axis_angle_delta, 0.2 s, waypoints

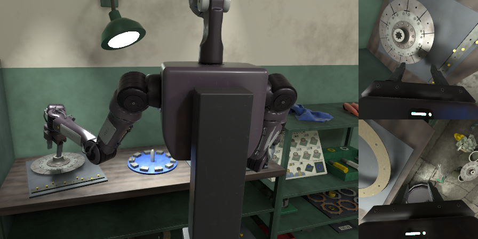R 475 -394 120, 0 0 -100, -64 -77 0, 51. L 504 623 147, 21 19 -96, -65 -71 -28, 68. Base. Camera -796 181 689, 95 -10 -29, -10 -99 3

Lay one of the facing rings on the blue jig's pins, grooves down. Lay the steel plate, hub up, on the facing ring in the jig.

right position: 0.1 0.1 0.0
left position: 0.1 0.1 -0.1; rotation: -0.68 0.74 -0.01 0.1
base: 4.3 1.2 -0.2
